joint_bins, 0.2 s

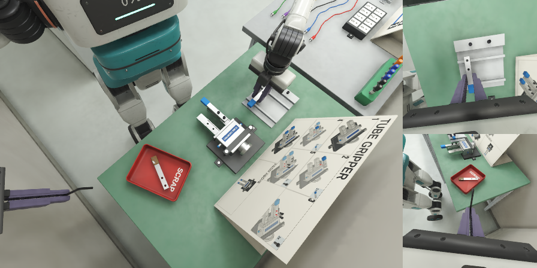R joints 78 91 -75 103 -58 76 -64, 404 -364 141, 16 55 -82, 96 -28 0, 4. L joints 94 66 -104 121 -94 80 159, 381 288 30, 0 0 -100, 97 25 0, 17. Torso joints 354. Base. Camera 605 -102 703, -28 20 -94, 51 86 3

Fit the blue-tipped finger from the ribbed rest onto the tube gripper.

128 128 128 128 128 128 128 0 128 128 128 128 128 128 128 0 128 128 128 128
